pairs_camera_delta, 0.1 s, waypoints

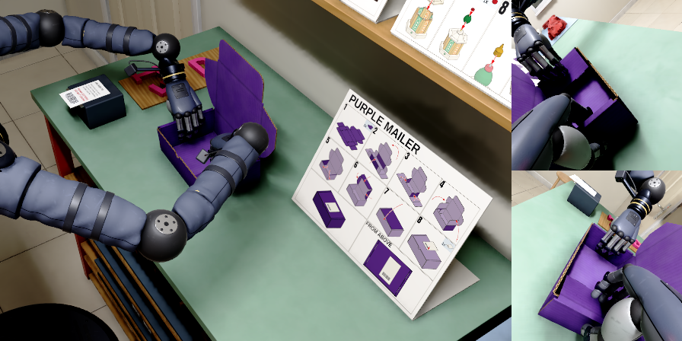R -78 3 1673, -4 68 73, -45 -67 59, 38, tips 15 20 125, 21 73 125, 5 74 126, -13 74 122, -27 76 109. L -191 -96 1838, 3 78 63, -41 -56 72, 3, tips 15 -39 123, 21 -57 125, 4 -57 124, -12 -55 120, -28 -54 108. Base. Camera 1182, -1 -75 -67

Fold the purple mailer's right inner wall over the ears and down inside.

R: position x=+1 y=+1 z=+1 rotation rx=+0.0 ry=-0.2 rz=+0.1 grip=+1 thumb thumb_x=+0 thumb_y=+0 thumb_z=+0 index index_x=+0 index_y=+0 index_z=+0 middle middle_x=+0 middle_y=+0 middle_z=+0 little little_x=+0 little_y=+0 little_z=+0 | L: position x=-1 y=+6 z=+6 rotation rx=-0.1 ry=-0.5 rz=+0.1 grip=-2 thumb thumb_x=+0 thumb_y=-32 thumb_z=-16 index index_x=-2 index_y=+25 index_z=-13 middle middle_x=+0 middle_y=+6 middle_z=-3 ring ring_x=+0 ring_y=+4 ring_z=-2 little little_x=+0 little_y=+1 little_z=+0 | base forward=+0 left=+0 turn_left=+0.0
